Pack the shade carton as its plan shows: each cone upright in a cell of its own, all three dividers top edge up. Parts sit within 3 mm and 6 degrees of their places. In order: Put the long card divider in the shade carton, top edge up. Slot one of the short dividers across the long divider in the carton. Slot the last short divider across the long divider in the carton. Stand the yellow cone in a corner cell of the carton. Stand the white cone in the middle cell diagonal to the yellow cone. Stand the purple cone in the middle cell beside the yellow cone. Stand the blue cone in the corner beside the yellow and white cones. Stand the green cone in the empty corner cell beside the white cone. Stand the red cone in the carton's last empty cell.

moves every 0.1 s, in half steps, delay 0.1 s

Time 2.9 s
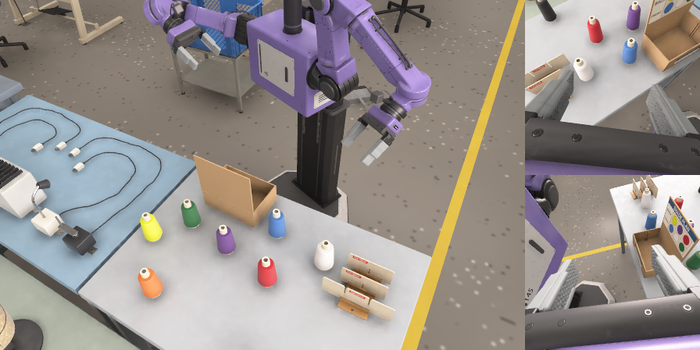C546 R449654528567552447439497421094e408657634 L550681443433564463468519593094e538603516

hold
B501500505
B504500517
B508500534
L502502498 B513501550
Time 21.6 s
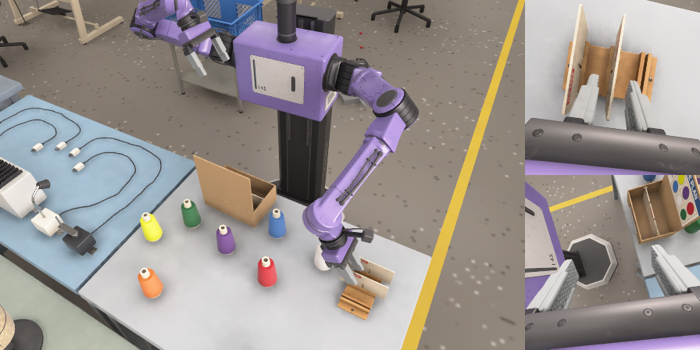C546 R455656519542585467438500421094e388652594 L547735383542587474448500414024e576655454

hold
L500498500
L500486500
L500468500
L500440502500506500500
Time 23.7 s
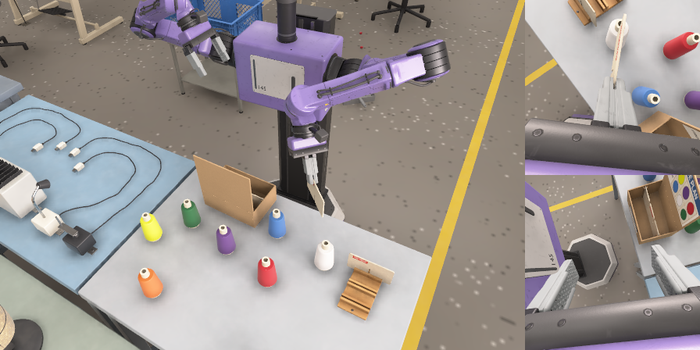C546 R455656519542585468438500421094e388652594 L519699439508586450401500484002e595631474

L390508602502550500500
L382512596502550500500
L378516589502548500500
L373520582502548500500
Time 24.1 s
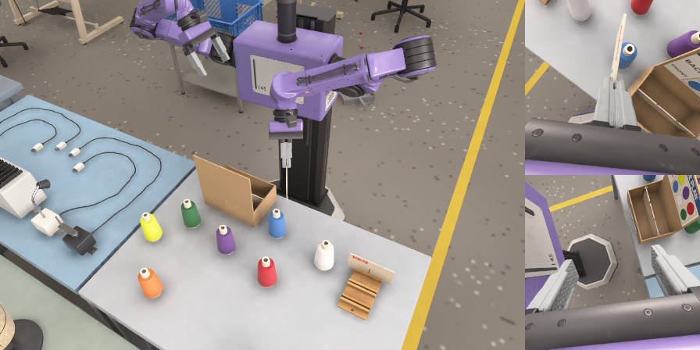C546 R455656519542585467438500421094e388652594 L501700456495586450401501512002e581627471

L370524576502546502500
L368532567502544502500
L369542559504542503500
L382554545504538503500
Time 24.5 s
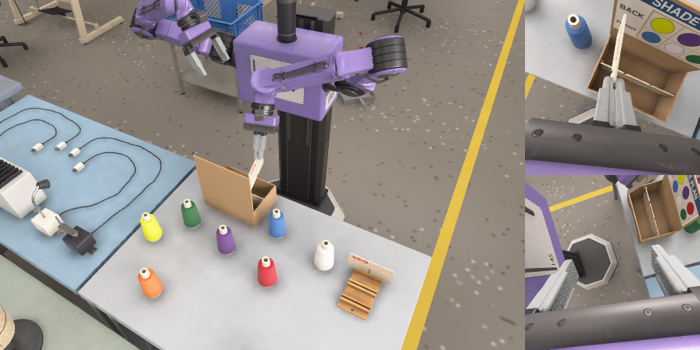C546 R455656519542585467438500421094e388652594 L480704468483586453407501537002e561627469

L402564533502534502500
L436562519502524502500
L468552510
L487534506502506502500
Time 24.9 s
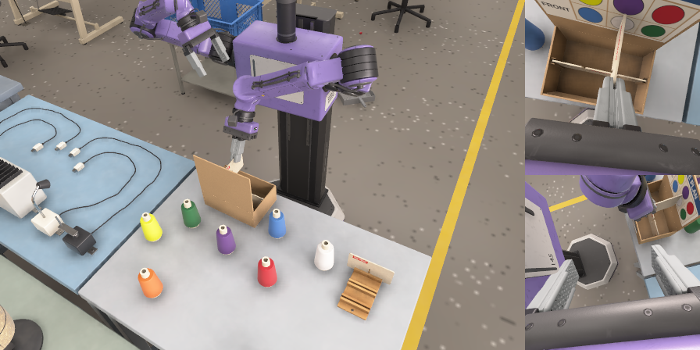C546 R455656519542585467438500421094e388652594 L465713473474587457415501553002e549631467

L497518504
L500506502500502500500
hold
hold
